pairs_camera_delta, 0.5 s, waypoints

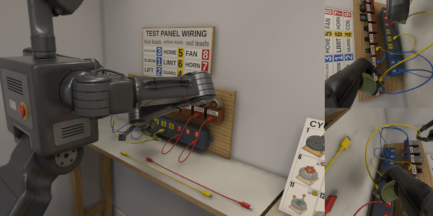R -32 132 1165, 61 62 50, -43 -27 86, 3, tips 16 34 124, 17 59 125, 6 45 63, -11 43 56, -22 42 51. L -205 -63 1290, 1 49 87, -100 -2 3, 5, tips 15 -32 124, 16 -59 125, 7 -45 63, -10 -43 57, -22 -42 52. Base. Camera 509, 1 -96 -27

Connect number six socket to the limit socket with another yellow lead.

R: position x=+41 y=-16 z=+45 rotation rx=+0.7 ry=-18.7 rz=-4.8 grip=-3 thumb thumb_x=+2 thumb_y=+16 thumb_z=-6 index index_x=+2 index_y=-15 index_z=-6 middle middle_x=+0 middle_y=+0 middle_z=+0 ring ring_x=+0 ring_y=+0 ring_z=+0 little little_x=+0 little_y=+0 little_z=+0 | L: position x=+73 y=+12 z=-41 rotation rx=-0.3 ry=+17.2 rz=+4.6 grip=-4 thumb thumb_x=+1 thumb_y=-8 thumb_z=-2 index index_x=+2 index_y=+9 index_z=-3 middle middle_x=+0 middle_y=+0 middle_z=+0 ring ring_x=+0 ring_y=+0 ring_z=-1 little little_x=+0 little_y=+0 little_z=+0 | base forward=+0 left=+0 turn_left=+0.0
